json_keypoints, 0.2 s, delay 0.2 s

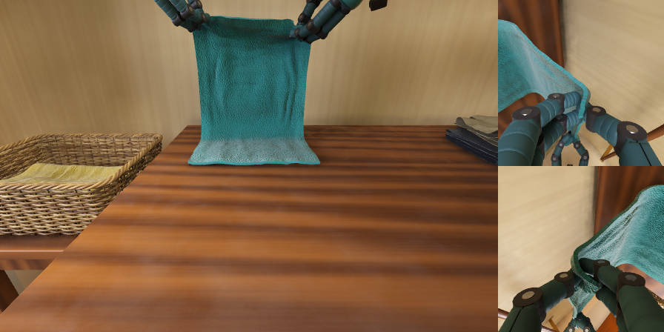R 717 -102 1016, 62 55 -57, -67 -1 -74, 0, tips 0 -5 146, 12 4 147, -12 7 149. L 716 97 1039, 62 -56 -55, 67 0 74, 0, tips 0 3 145, 12 -8 147, -12 -5 146. Base. Head 0 24. Camera 190 0 955, 91 0 -41, 0 -100 0
{"right": {"points": [643.0, -167.7, 1083.4, 723.8, -101.9, 1023.0, 710.4, -102.2, 1008.1], "thumb": [0.0, -5.3, 146.0], "index": [11.5, 4.2, 147.0], "middle": [-11.5, 7.0, 148.7]}, "left": {"points": [641.8, 164.0, 1105.1, 722.6, 96.9, 1046.2, 709.2, 96.9, 1031.3], "thumb": [0.0, 3.2, 145.5], "index": [11.5, -8.4, 147.5], "middle": [-11.5, -4.9, 146.4]}, "base": [0.0, 0.0, 0.000], "head": [0.002, 0.419]}

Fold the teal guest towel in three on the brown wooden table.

{"right": {"points": [620.0, -167.2, 1066.8, 698.9, -102.7, 1002.5, 684.9, -102.9, 988.2], "thumb": [0.0, 21.6, 129.0], "index": [11.5, -16.6, 135.7], "middle": [-11.5, -18.2, 135.4]}, "left": {"points": [615.8, 162.5, 1086.5, 694.3, 95.9, 1024.0, 680.3, 95.9, 1009.7], "thumb": [0.0, -22.1, 129.7], "index": [11.5, 14.2, 135.9], "middle": [-11.5, 14.8, 135.4]}}
